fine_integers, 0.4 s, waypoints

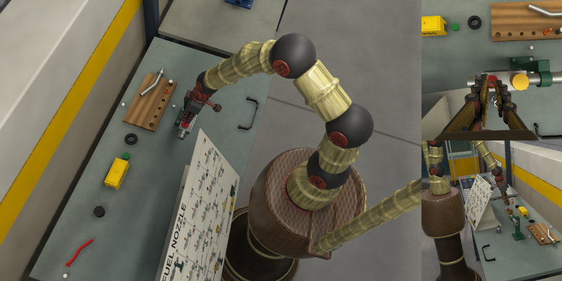R 526 -229 255, 24 -2 -97, -9 -100 0, 12. Base. Camera 374 526 1556, 2 -46 -89, -97 -23 9
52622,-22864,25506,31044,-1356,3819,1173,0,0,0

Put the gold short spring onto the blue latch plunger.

52530,-22877,24622,31037,-1229,3631,971,2,24,1
